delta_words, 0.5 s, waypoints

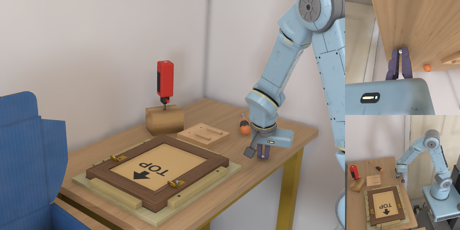R 261 540 1088, 10 95 29, -95 0 32, 7. Camera 543, 1 37 93, 100 -2 0

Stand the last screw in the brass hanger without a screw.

R left 74 up 39 near 13 tipnear 8 cw 2 tipleft 3 close 7
